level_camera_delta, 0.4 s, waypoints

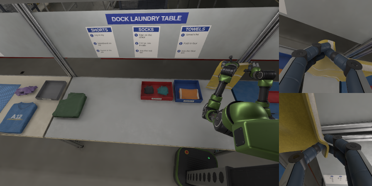R 931 812 813, 25 9 96, 3 -100 8, 0, tips 0 -6 146, 12 6 148, -12 5 147. L 720 808 833, 13 51 85, 96 -26 1, 0, tips 0 5 145, 12 1 144, -12 -8 146. Base. Camera 1248, -4 83 55, 100 5 0

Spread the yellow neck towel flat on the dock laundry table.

R500500500500500500500t500528483i500478488m500479489 L500500500500500500500t500475485i500513493m500521490 B500500500
